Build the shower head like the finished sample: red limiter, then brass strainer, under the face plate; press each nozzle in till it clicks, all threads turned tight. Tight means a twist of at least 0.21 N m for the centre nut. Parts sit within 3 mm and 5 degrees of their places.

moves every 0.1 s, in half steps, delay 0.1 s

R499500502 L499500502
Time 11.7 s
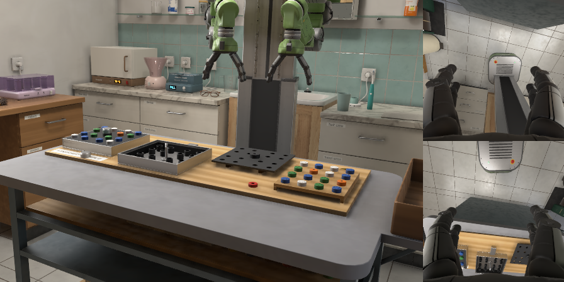C514 R516543675500600500595500470126t518426647i518574647m482574647r482426647e511509747 L576544663500600500405500530126t518574647i518426647m482426647r482574647e606507729

B503500499
B509500497
L500498500 B518500494
R499500496 L499500496 B528499491
B537499488
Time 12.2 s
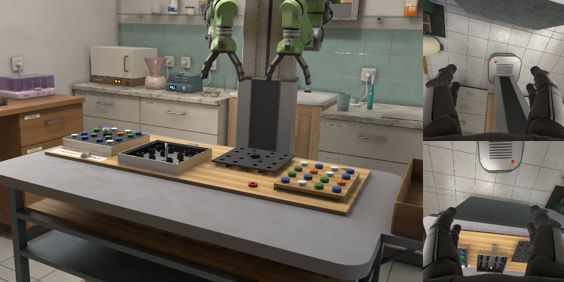C514 R513543671500600500595500468126t518426647i518574647m482574647r482426647e509509741 L573543658500600500405500532126t518574647i518426647m482426647r482574647e604507722

B544498485
B550498483
B554498481
B558498480
B559498480
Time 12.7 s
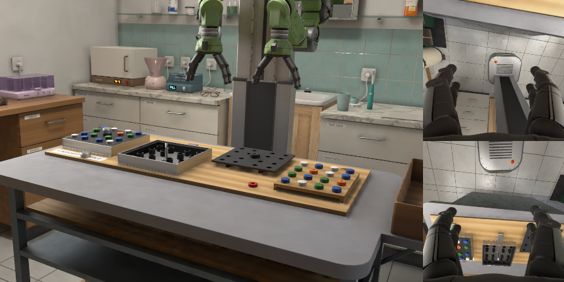C514 R497543648500600500593500462126t518426647i518574647m482574647r482426647e499508720 L556543632500600500407500538126t518574647i518426647m482426647r482574647e592507695

R499500502 B559498481
B557498481
B554497482
B549498483
B543499485
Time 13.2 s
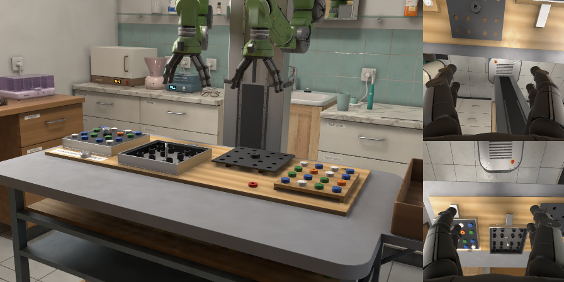C514 R479544625500600500590500456126t518426647i518574647m482574647r482426647e485508697 L537544604500600500410500544126t518574647i518426647m482426647r482574647e577507665

B536499487
B527499491
B518499494
B509500497
hold
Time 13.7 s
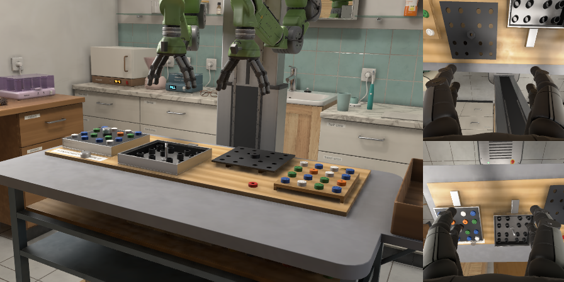C514 R471544616500600500588500453126t518426647i518574647m482574647r482426647e480508688 L528544593500600500412500547126t518574647i518426647m482426647r482574647e570507654

hold
hold
hold
hold
hold
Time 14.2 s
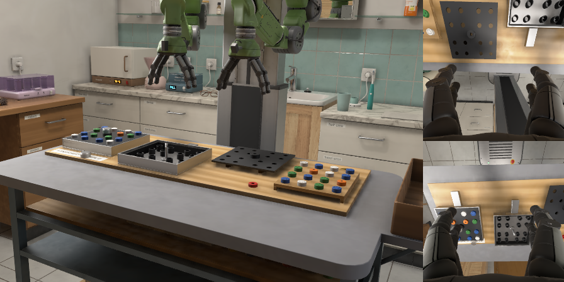C514 R471543616500600500588500453126t518426647i518574647m482574647r482426647e479508687 L528543594500600500412500547126t518574647i518426647m482426647r482574647e570507653

hold
hold
hold
hold
R501504502 L501504502
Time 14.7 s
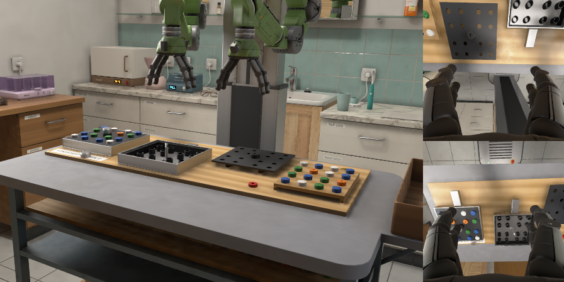C514 R471543616500600500588500453126t518426647i518574647m482574647r482426647e479508687 L528543594500600500412500547126t518574647i518426647m482426647r482574647e570507653

R500518500e500518500 L500518500e500518500
R500532500e500534500 L500532500e500534500
R500546500e500546500 L500546500e500546500
R499552502e500552500 L499552502e500550500
R501550502e500550500 L501550502e500550500
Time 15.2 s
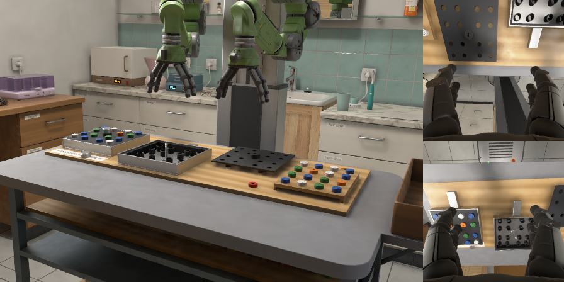C514 R471553616500600500588500453126t518426647i518574647m482574647r482426647e479518687 L528553593500600500412500547126t518574647i518426647m482426647r482574647e570516653

R501544502e500546500 L501544502e500546500
R501542502e500544500 L501544502e500544500
R499542502e500544500 L499542502e500544500
R499544502e500544500 L499544502e500544500
R502542501e500542500 L499542502e500544500
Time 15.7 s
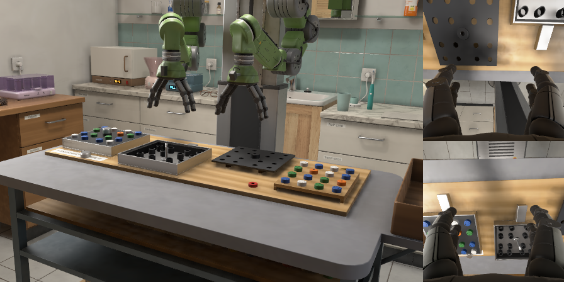C514 R471565616500600500588500453126t518426647i518574647m482574647r482426647e479530687 L528565594500600500412500547126t518574647i518426647m482426647r482574647e570528653

R502534501e500536500 L501534502e500538500
R501520502e499524498 L501518502e499524498
R499506502e500508500 Le500508500
hold
hold
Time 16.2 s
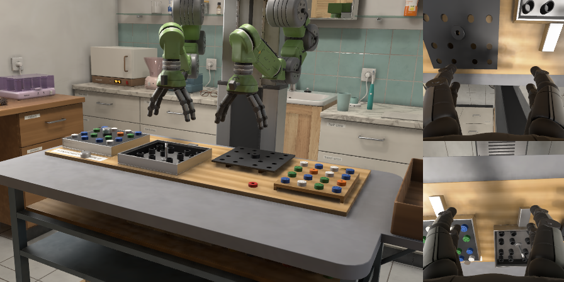C514 R471570616500600500588500453126t518426647i518574647m482574647r482426647e479535687 L528570594500600500412500547126t518574647i518426647m482426647r482574647e570533653

R501500502e500502500 Le499502498
hold
hold
hold
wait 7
R477496499500498500500 L501502475496496501500t500494500i500506500m500506500r500494500
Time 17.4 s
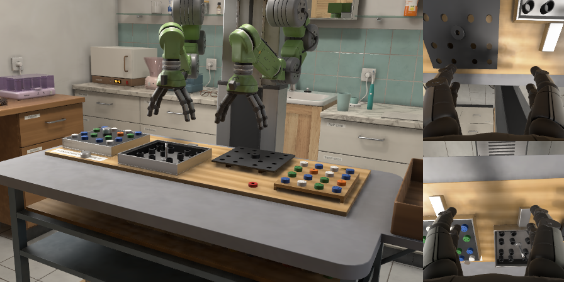C514 R471570616500600500588500453126t518426647i518574647m482574647r482426647e479535687 L528570594500600500412500547126t518574647i518426647m482426647r482574647e569534653

R453492496500496500500 L503506447493490502500t500489500i500511500m500511500r500489500
R427488493500494500500 L503508420489486503500t500489500i500512500m500512500r500488500
R409484489500492500500 L503510401487482502500t500491500i500511500m500511500r500489500e472522448
R399482488500492500500 L504510390484482504500t500494500i500511500m500511500r500489500e471514443
R397482488499492502500 L504510389484482504500t500495500i500511500m500511500r500489500e476510443
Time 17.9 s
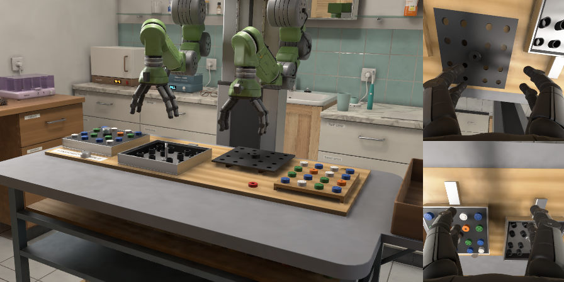C514 R454567614501600500591499458126t518426647i518574647m482574647r482426647e476532683 L529572575499600493407501536103t518560647i518441647m482441647r482559647e564538644

R397482490499490502500 L504510390482480503500t500495500i500511500m500511500r500489500
R398480490499490502500 L504510390482480505500t500493500i500511498m500511498r500489498
R398480490499492502500 L506510391482480505500t500492500i500511493m500511493r500489493
R398482490499492502500 L506510391482480503500t500491500i500512488m500512488r500488488
R399482488499490502500 L504510390482480503500t500491497i500512486m500512486r500488486
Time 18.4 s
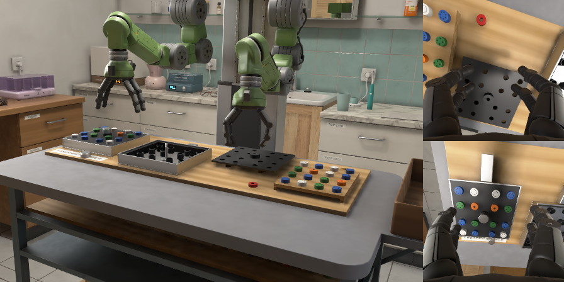C514 R424562610501600501594499466126t518426647i518574647m482574647r482426647e464524671 L530576542498598478402502517070t518548647i518462640m482462640r482538640e557541624

R399482488499490502500 L504510390482482505500t500491493i500511490m500511490r500489490
R398482490499492502500 L503510392482482505500t500491490i500510495m500510495r500490495
R398482490499492502500 L504514397482482503500t500490488i500503499m500503499r500497499
R401480489499492504500 L503530415484484504500t500489490i500504500m500504500r500496500
R405480490497492503500 L501546440489488503500t500491494
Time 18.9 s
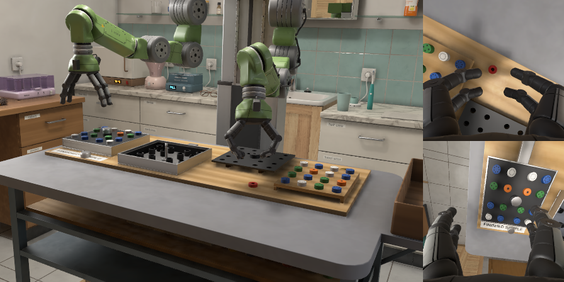C514 R400558607501600501596499473126t518426647i518574647m482574647r482426647e450519662 L531579516500594466400501502044t518533634i518474631m482474631r482526631e554540610

R425484492498492501500 L503554470t500493498
R447488495 L502550492t500504502i500503499m500503499r500497499
R475494499499498502500 L501532502t500497500i500501500m500501500r500499500
R493496502 L501510504498500501500t500497499
L501500502i500499500m500499500r500501500
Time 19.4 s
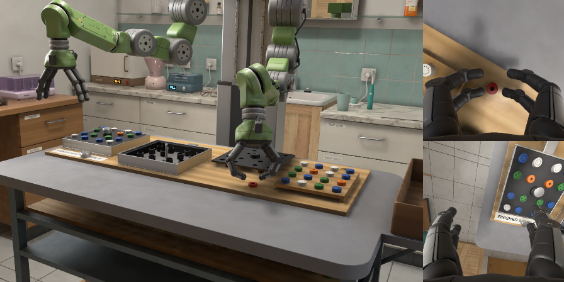C514 R384556605501600500597499477126t518426647i518574647m482574647r482426647e438513657 L531590510501593463400500498033t518525631i518477630m482477630r482523630e554543606

R504498501499500502500
hold
L502500501
L504506499
L504514499
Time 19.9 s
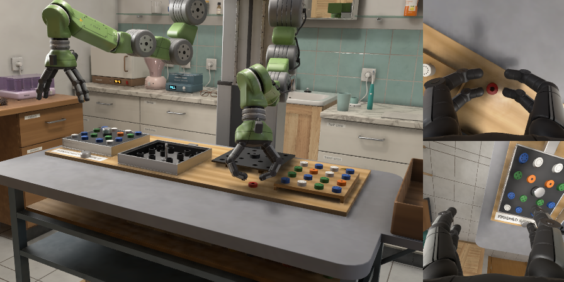C514 R384556605500600500597500477126t518426647i518574647m482574647r482426647e439513657 L531591510501593463400500498032t518524630i518476630m482476630r482524630e554543606

L504518501
L502516501
L502512501
L501508502
Lm500500501
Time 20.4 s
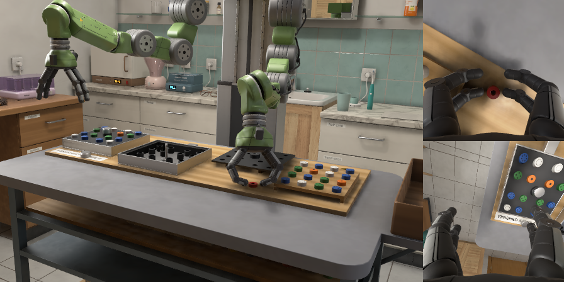C514 R385556605500600500597500477126t518426647i518574647m482574647r482426647e439513657 L532594510500593462400500498032t518524630i518476630m482476630r482524630e554544607

Lr500500501
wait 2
Lt500495500i500505500m500505501r500495501
L501504502t500490500i500510500m500510501r500490501
Lt500499499i500503499m500503499r500497499
Lt500498498i500505497m500506497r500494497
Lt500497498i500506496m500507496r500493496
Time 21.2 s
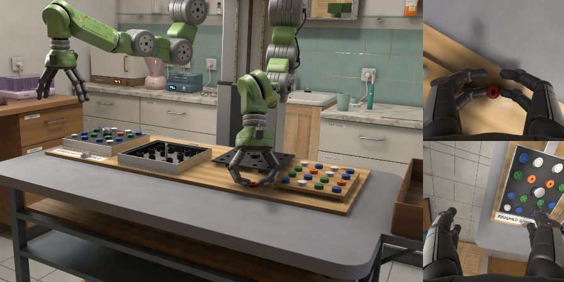C514 R384556605500600500597500477126t518426647i518574647m482574647r482426647e439513657 L531594509500593463400500498021t518519629i518482629m482481629r482519629e554544606

hold
R501498502 Li500504499m500507498r500493498
Li500502500
hold
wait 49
L501488502
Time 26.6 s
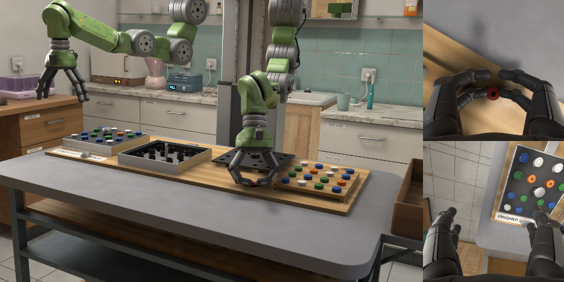C514 R384556605500600500597500477126t518426647i518574647m482574647r482426647e438513657 L531595510501593463400500498010t518514628i518489627m482483629r482517629e554544607

L501464502
L497434503
L491410510
L474410525500504500500
L451428544500512500500
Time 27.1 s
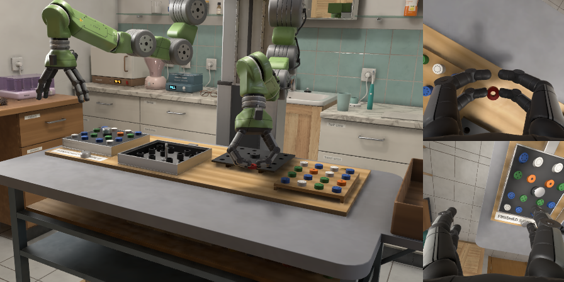C514 R384556605500600500597500477126t518426647i518574647m482574647r482426647e439513657 L529578512500593462400500499010t518514628i518489627m482483629r482517629e553540607

L433456557500518500500
L424480567501520498500
L419494569502520499500
L419498569502520501500
L419500569501520502500
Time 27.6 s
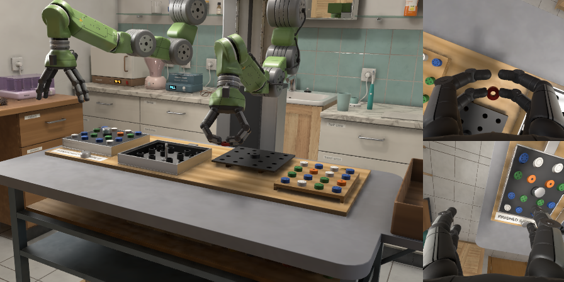C514 R384556605500600500597500477126t518426647i518574647m482574647r482426647e438513657 L508572528494593463401500517010t518514628i518489627m482483629r482517629e548540615

L420500570500520500500
L420500570500520500500
L419500569502520501500
L419498569501518502500
L419498569499518502500
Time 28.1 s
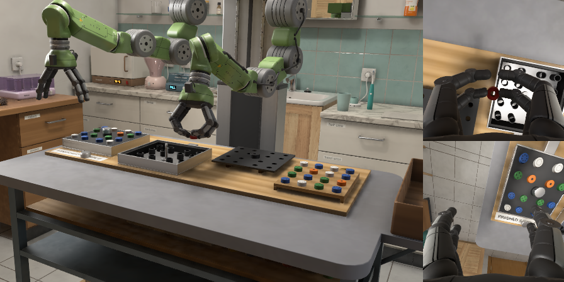C514 R384556605500600500597500477126t518426647i518574647m482574647r482426647e438513657 L486572546488593465406500534010t518514628i518489627m482483629r482517629e543542622

L424502567500520500500
L429508564502520501500
L446518548501516502500
L469532526
L490534512
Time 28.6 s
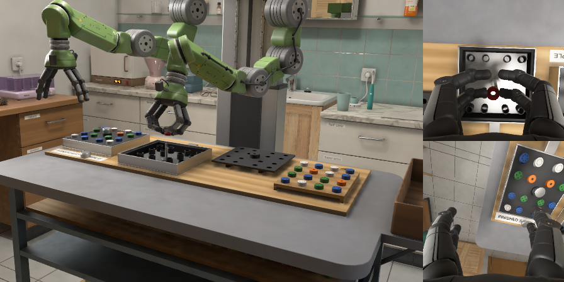C514 R384556605500600500597500477126t518426647i518574647m482574647r482426647e438513657 L469577560483593466411500546010t518514628i518489627m482483629r482517629e538543627

L501518504
hold
hold
hold
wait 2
L504498499
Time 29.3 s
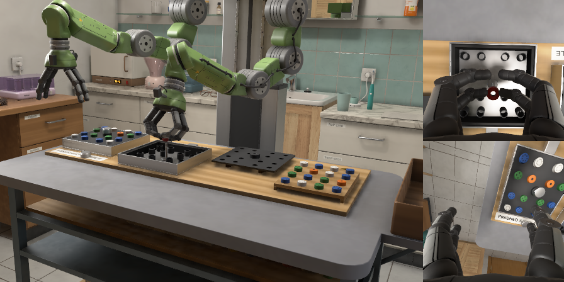C514 R384556605500600500597500477126t518426647i518574647m482574647r482426647e438513657 L469579561482593467411500547010t518514628i518489627m482483629r482517629e538544627

hold
L504498501
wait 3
L501502498
L499506496
L501512496
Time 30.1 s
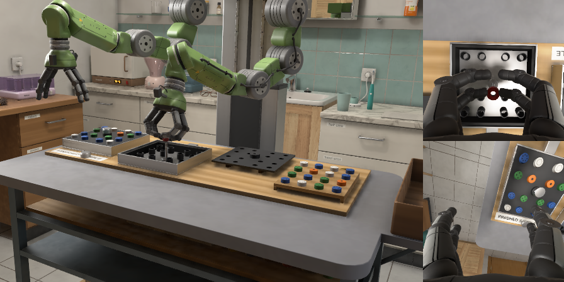C514 R384556605500600500597500477126t518426647i518574647m482574647r482426647e438513657 L469579560482593467411500546010t518514628i518489627m482483629r482517629e538544627

L502516499
L502520501
L502524501
L504532501
L503536503500500500500
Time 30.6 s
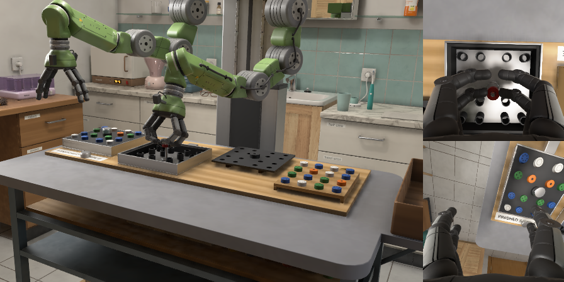C514 R384556605500600500597500477126t518426647i518574647m482574647r482426647e438513657 L469585560482593467411500546010t518514628i518489627m482483629r482517629e539546627

L502532501
L502524501m500506498
L502512501t500502501i500497502m500503499r500497499
L504504501t500506502i500492503m500498501r500502501
L502500501t500508502i500489503m500495501r500505501
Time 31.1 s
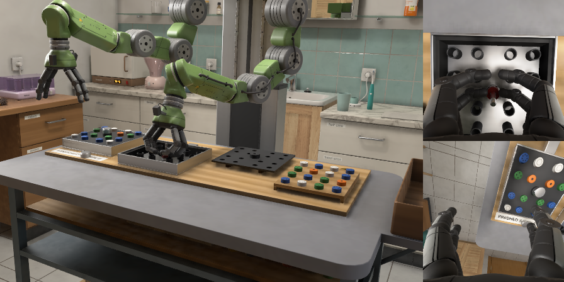C514 R384556605500600500597500477126t518426647i518574647m482574647r482426647e438513657 L469592560483593467411500546012t518515629i518487628m482482629r482517629e540548628

Li500491502m500495501r500506501
Lm500496501
Lr500502500
hold
hold
hold
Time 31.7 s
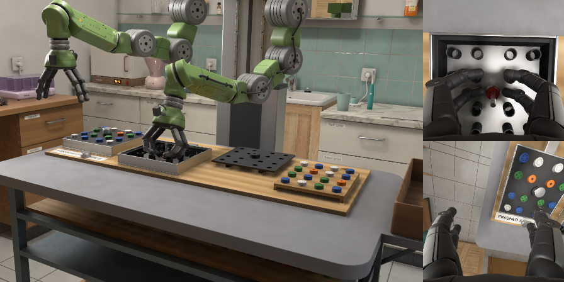C514 R384556605500600500597500477126t518426647i518574647m482574647r482426647e438513657 L469592560483593467411500546029t518523630i518477630m482477631r482523630e540548628

L504472501
L504442501
L506414502
L510404501500498500500t500503500i500498500m500498500r500502500
L525430499500484500500t500506500i500494500m500494500r500506500
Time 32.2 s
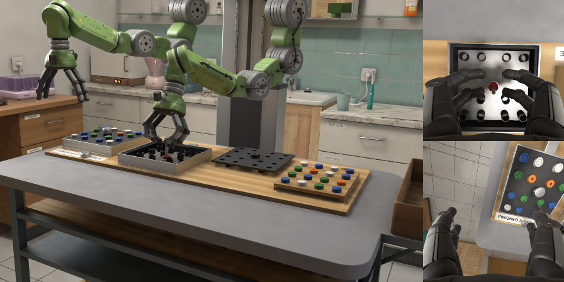C514 R384556605500600500597500477126t518426647i518574647m482574647r482426647e438513657 L470576560482593466411500546030t518523630i518477630m482477631r482523630e538543627

L542470498501470498500
L555494498501464498500
L561498498500462500500
L563500498500460500500
L561500498500460500500
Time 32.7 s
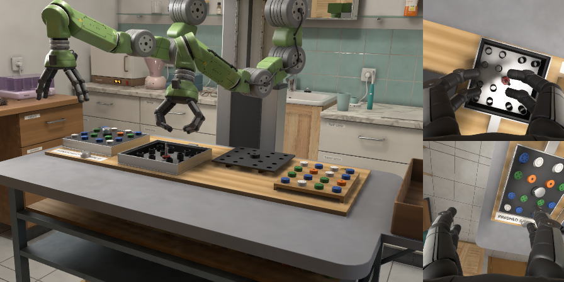C514 R384556605500600500597500477126t518426647i518574647m482574647r482426647e438513657 L483572559493593463401500516041t518529630i518471630m482471631r482529630e542543629

L561500498501460498500
L561500498501460498500
L562498496500462500500
L562500496500462500500
L561498498501460498500
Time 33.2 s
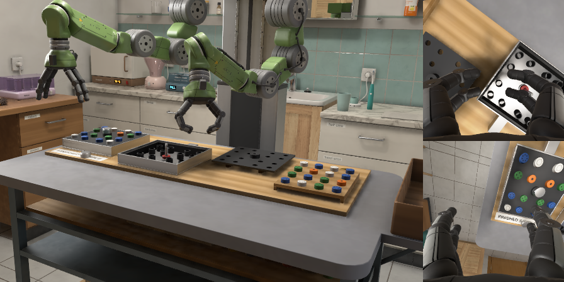C514 R384556605500600500597500477126t518426647i518574647m482574647r482426647e438513657 L500572558507593463402499481041t518529630i518471630m482471631r482529630e547544631

L561498498501460498500
L561500498500460500500
L560500495500462500500
L562500496501462498500
L562498496501460498500
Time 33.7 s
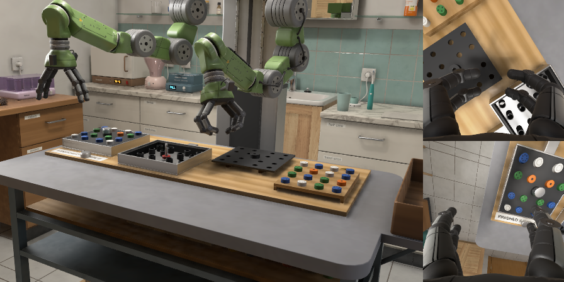C514 R384556605500600500597500477126t518426647i518574647m482574647r482426647e438513657 L516572557519593468415500447041t518529630i518471630m482471631r482529630e551543631

L561498498500460500500
L562498496500462500500
L562500496501462498500
L562500496501460498500
L562500496500460500500
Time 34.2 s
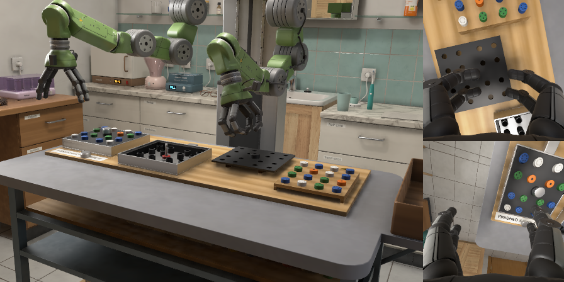C514 R384556605500600500597500477126t518426647i518574647m482574647r482426647e438513657 L532572556530593477439500421041t518529630i518471630m482471631r482529630e554541630

L562498496500462500500
L561498498501462498500
L561500498501462498500
L562500496500462500500
L562498496500460500500
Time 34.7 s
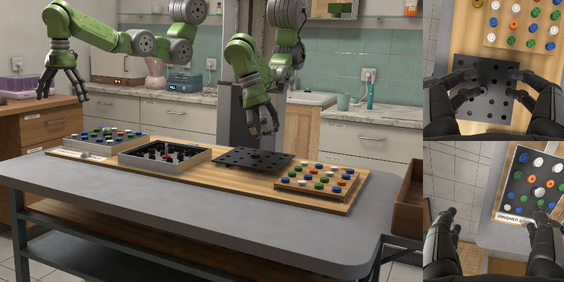C514 R384556605500600500597500477126t518426647i518574647m482574647r482426647e438513657 L548572555535593489471500404041t518529630i518471630m482471631r482529630e557539628

L562498496500460500500
L562500496500462500500
L562500496501462498500
L561498498501462498500
L562496496498462499500
